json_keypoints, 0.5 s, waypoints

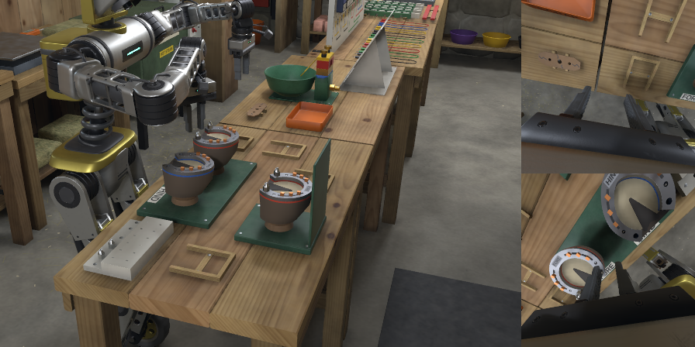R 301 -45 1042, 0 0 -100, -63 -78 0, 26. L 300 391 1063, 0 0 -100, -7 -100 0, 60. Base. Camera 864 -1457 1653, -23 87 -44, 96 27 2
{"right": {"points": [301.1, -44.8, 1162.3, 315.4, -26.7, 1042.3, 286.8, -62.3, 1042.2]}, "left": {"points": [300.0, 390.3, 1182.6, 297.0, 350.9, 1062.6, 302.6, 430.3, 1062.7]}, "base": [0.0, 0.0, 0.000]}

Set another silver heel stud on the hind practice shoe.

{"right": {"points": [293.0, -228.4, 1149.0, 301.3, -207.5, 1028.9, 284.9, -250.2, 1029.1]}, "left": {"points": [300.0, 389.8, 1183.2, 297.2, 350.5, 1063.0, 302.8, 429.8, 1063.3]}, "base": [0.1, 0.0, 0.000]}
